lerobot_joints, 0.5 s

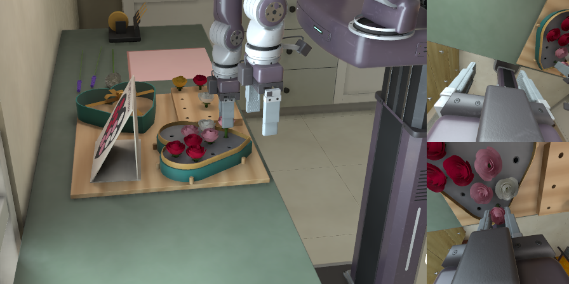R joints -30 49 32 98 0 1 31, 334 -27 98, -1 -1 -100, 0 -100 1, 30. L joints 13 18 31 123 0 9 -8, 317 251 240, -1 0 -100, 10 -100 0, 94. Torso joints 876. Base. Camera 586 1281 769, -14 -86 -48, -99 16 1
{"right_j1.pos": -30.5, "right_j2.pos": 49.2, "right_j3.pos": 32.2, "right_j4.pos": 98.1, "right_j5.pos": 0.2, "right_j6.pos": 1.2, "right_j7.pos": 30.5, "right_grip.pos": 32, "left_j1.pos": 13.5, "left_j2.pos": 18.3, "left_j3.pos": 30.9, "left_j4.pos": 122.7, "left_j5.pos": -0.1, "left_j6.pos": 8.8, "left_j7.pos": -7.7, "left_grip.pos": 100, "t1.pos": 875.7, "forward.pos": 0.0, "left.pos": 0.0, "turn_left.pos": 0.0}

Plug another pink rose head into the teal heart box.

{"right_j1.pos": -30.7, "right_j2.pos": 48.4, "right_j3.pos": 43.1, "right_j4.pos": 86.5, "right_j5.pos": -8.9, "right_j6.pos": 2.5, "right_j7.pos": 39.8, "right_grip.pos": 26, "left_j1.pos": 13.4, "left_j2.pos": 19.2, "left_j3.pos": 28.9, "left_j4.pos": 123.7, "left_j5.pos": -0.2, "left_j6.pos": 8.9, "left_j7.pos": -7.6, "left_grip.pos": 100, "t1.pos": 873.4, "forward.pos": 0.0, "left.pos": 0.0, "turn_left.pos": 0.0}
